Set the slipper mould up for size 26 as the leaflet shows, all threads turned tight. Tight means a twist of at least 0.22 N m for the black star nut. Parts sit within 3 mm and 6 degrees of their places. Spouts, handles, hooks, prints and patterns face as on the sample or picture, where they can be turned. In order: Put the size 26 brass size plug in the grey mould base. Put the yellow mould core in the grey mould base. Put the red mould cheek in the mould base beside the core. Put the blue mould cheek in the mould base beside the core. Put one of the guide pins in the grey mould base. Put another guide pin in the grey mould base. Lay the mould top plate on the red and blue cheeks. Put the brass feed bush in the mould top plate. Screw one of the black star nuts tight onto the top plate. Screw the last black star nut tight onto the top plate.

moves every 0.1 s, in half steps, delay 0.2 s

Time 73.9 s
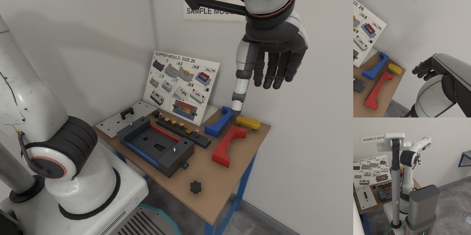C536 R543551343500600500565500576136t521485675i530648677m506649678r482650673l460647646e423478319

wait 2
Ri501500500m501500500r500485502l500497502
Ri503500500m502500500r501441491l502469509
Ri503500500m503500500r502417458l509424494
Rr503432425l510415454
Rr502471436l506448436
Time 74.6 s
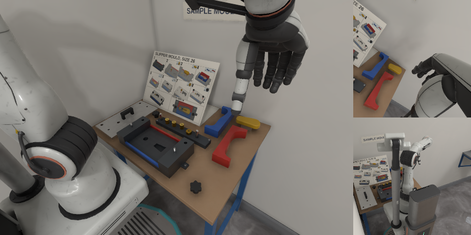C536 R543551343500600500565500576136t521485675i532648677m507649678r483605669l462624654e423478319

Rr501495468l501487452
Rl500501483
Rr501500497l501500495
Rl501500497 B497498500
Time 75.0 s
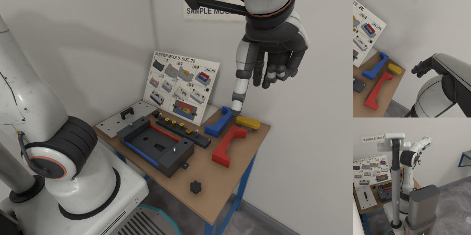C536 R543551343500600500565500576136t521484675i533648677m509649678r485557597l469554593e423478319

Rl501500497 B488494500
Rl501501498 B475487500
Rl501501498 B463481501
B455477501
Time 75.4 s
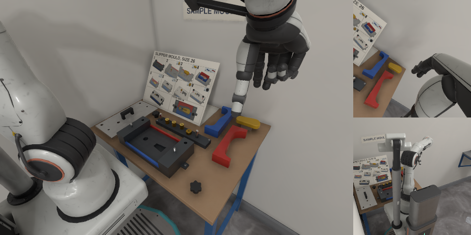C536 R542551341500600500565500576136t521484675i533648677m509649678r486557594l470554587e422478317

Rl500501499 B449474501
B446473500
B446472501
B450474501
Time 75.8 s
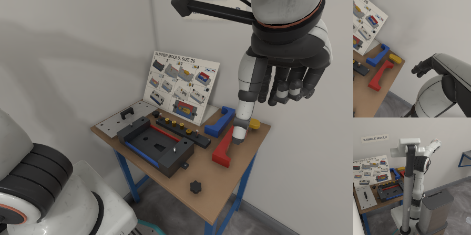C536 R538551321500600500565500576136t521484675i533648677m509649678r486557594l470555585e417478296

B455477501
B463482500
B474487500
B487493500
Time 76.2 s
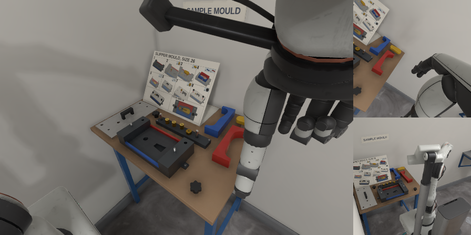C536 R531551294500600500565500576136t521484675i533648677m509649678r486557594l470556585e412478272

hold
hold
hold
hold
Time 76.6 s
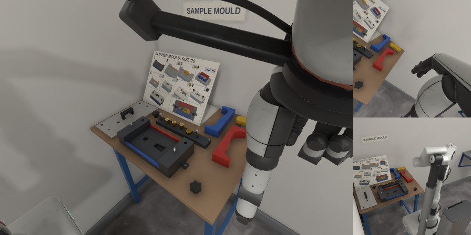C536 R530551289500600500565500576136t521484675i533648677m509649678r486557594l470556585e410478264

hold
hold
hold
R500508500e500510500
R500524500e500524500
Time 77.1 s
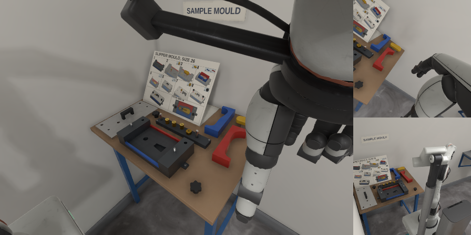C536 R530551289500600500565500576136t521484675i533648677m509649678r486557594l470556585e410478264

R500540500e500536500
R498550499e500540500
R498550499e500542500
R500542500e500542500
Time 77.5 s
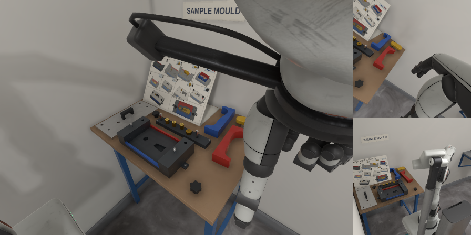C536 R530556289500600500565500576136t521484675i533648677m509649678r486557594l470556585e410482264

R499540502e500542500
R497540501e498540499
R498534499e498540499
R500516500e498532499
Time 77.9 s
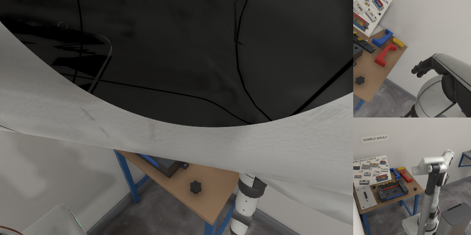C536 R530566289500600500565500576136t521484675i533648677m509649678r486557594l470556585e410491264

hold
hold
hold
hold
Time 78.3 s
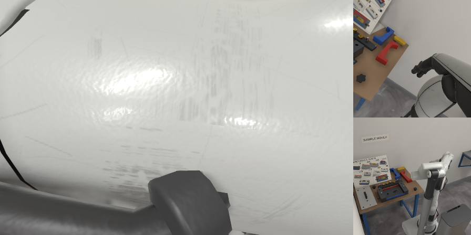C536 R530571289500600500565500576136t521484675i533648677m509649678r486557594l470556585e410498264

Ri501498501
R497502505t500506501i501491501m500494500
R494504513t500511502i500486501m500488500
R492506523t500511501i500489500m500488500
R491508532t500512500i500490500m500488500
